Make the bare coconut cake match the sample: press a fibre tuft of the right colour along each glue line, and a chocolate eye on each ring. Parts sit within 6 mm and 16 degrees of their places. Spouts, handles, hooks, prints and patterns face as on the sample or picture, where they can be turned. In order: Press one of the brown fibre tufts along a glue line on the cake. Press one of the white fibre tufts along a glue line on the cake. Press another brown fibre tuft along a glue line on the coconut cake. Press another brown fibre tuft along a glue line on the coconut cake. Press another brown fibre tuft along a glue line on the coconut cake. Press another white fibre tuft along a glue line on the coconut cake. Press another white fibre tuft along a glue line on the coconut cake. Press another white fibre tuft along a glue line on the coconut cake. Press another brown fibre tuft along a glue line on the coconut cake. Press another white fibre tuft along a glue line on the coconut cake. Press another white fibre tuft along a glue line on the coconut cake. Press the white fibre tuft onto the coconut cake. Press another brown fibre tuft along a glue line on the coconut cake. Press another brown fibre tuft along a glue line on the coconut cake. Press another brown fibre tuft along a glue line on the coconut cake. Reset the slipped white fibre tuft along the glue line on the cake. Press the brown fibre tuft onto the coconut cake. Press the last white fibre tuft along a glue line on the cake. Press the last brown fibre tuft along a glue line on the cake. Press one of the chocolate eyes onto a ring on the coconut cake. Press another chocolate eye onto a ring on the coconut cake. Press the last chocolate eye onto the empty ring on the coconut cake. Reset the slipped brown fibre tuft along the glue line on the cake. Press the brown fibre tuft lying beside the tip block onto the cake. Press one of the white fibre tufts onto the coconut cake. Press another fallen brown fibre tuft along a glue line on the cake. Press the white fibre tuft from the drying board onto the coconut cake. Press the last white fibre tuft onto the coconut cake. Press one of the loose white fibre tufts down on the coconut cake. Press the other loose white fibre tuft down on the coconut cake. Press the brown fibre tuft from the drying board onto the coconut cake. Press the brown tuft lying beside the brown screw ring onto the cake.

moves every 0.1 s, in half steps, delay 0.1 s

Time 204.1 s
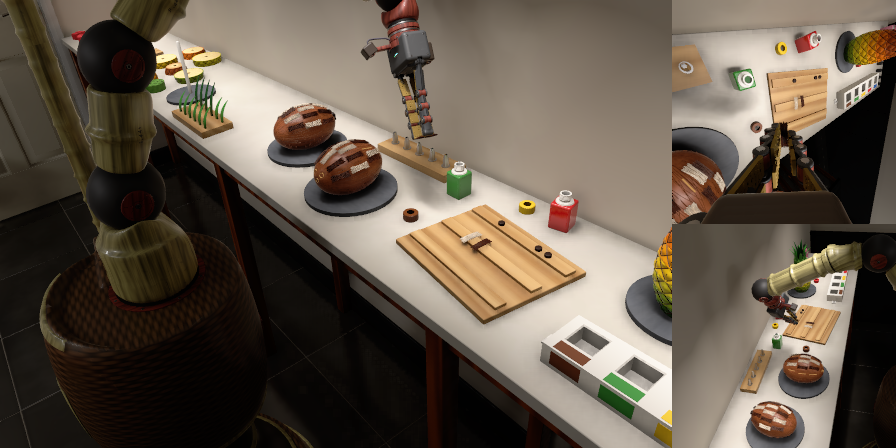C534 R528616508512579441532440427011e443520490

R432490577478498498500
R432496579480498499500
R432502577482500499500
R433512575482500499500
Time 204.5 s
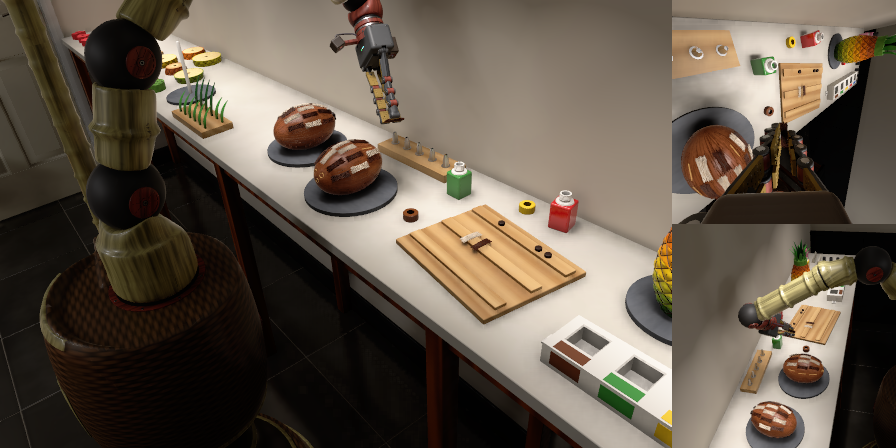C534 R516615524515570430532430437011e441523499

R433522574482498499500
R436534572482498499500
R437546566484500498500
R445558554486500498500
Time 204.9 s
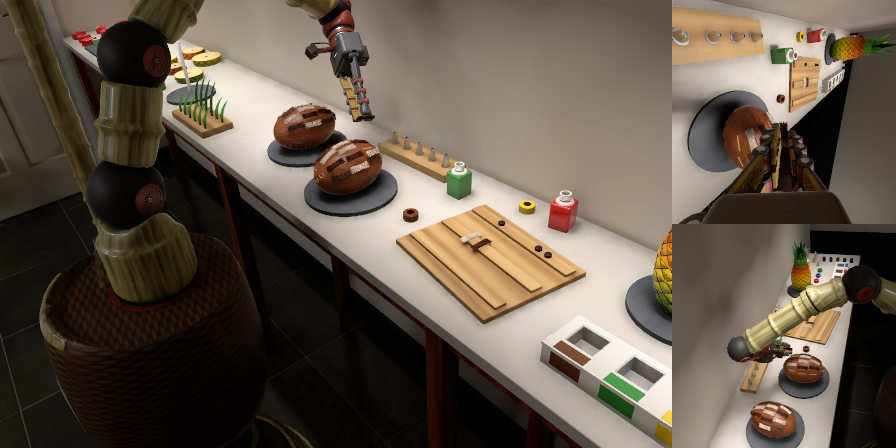C534 R500623543517558420531420449011e438534518

R454564540488500499500
R469558523492500500500
R481546508496500501500
R490528497498500499500
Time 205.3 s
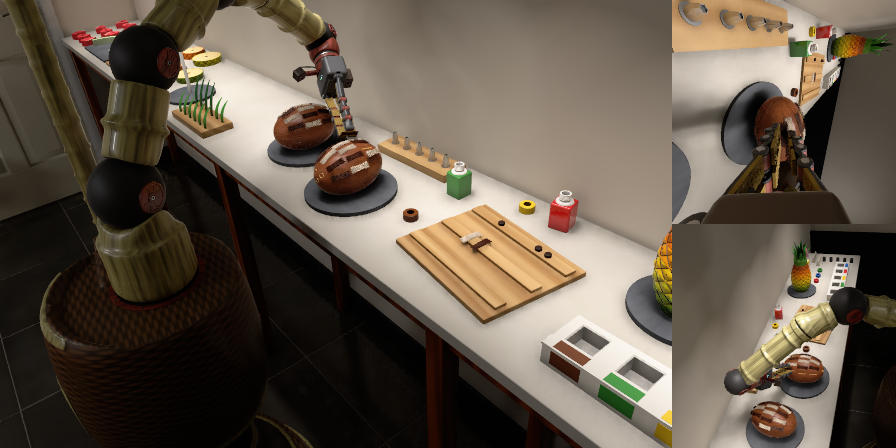C534 R492635549518551416531416456011e437543528

R498514493
R500504494500500500500
hold
hold
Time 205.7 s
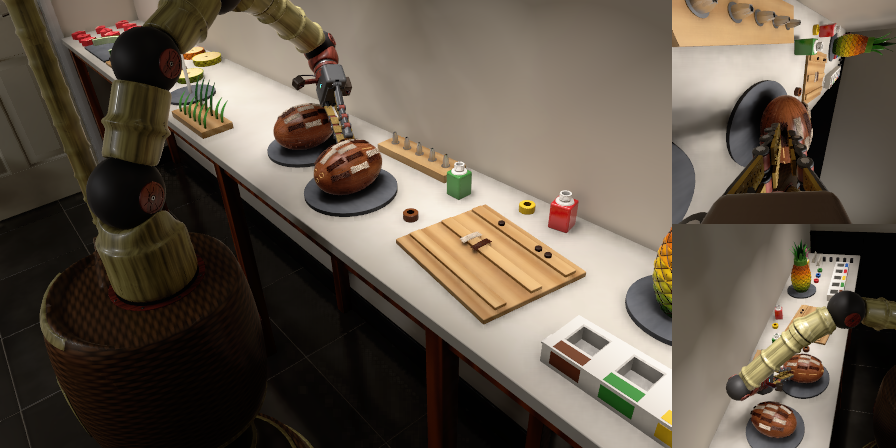C534 R492638548518550415531415456011e438545529

hold
hold
hold
R502496494
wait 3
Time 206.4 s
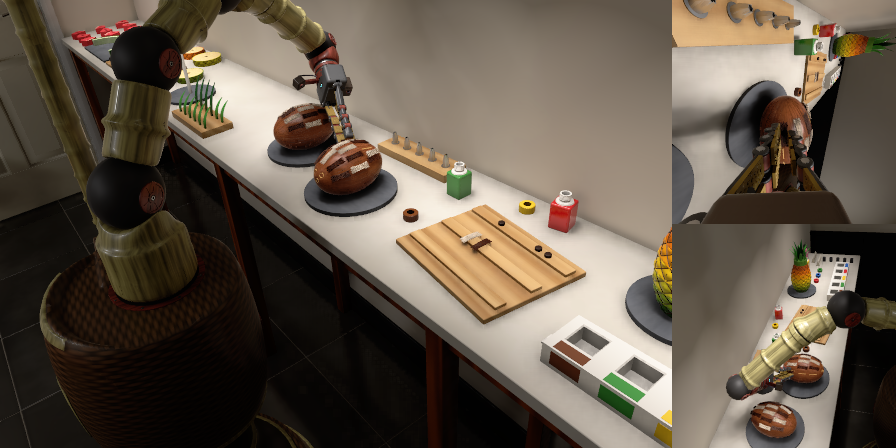C534 R492638548518550416531416456011e438544529

R499500489
R498502483500498500500
R498502483
R499500487
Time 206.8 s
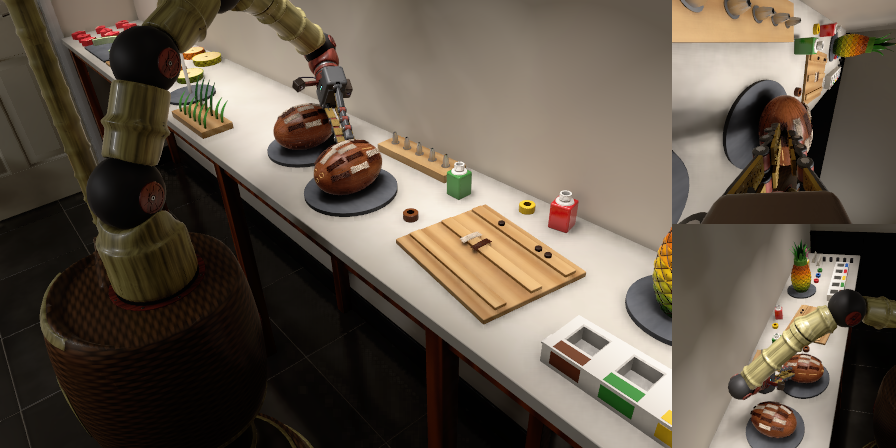C534 R492638546519550416531415456011e438544528

hold
hold
R499498496
hold
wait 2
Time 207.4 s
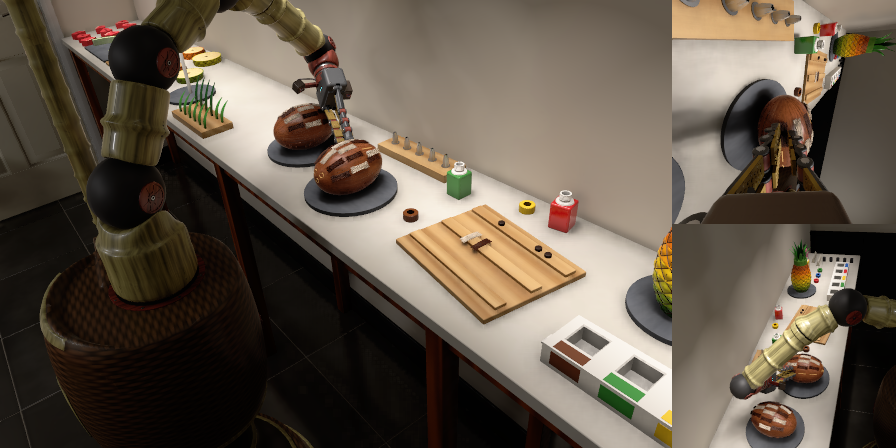C534 R492639545519550416531415456011e437543527

hold
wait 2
R500498494500500500507
hold
hold
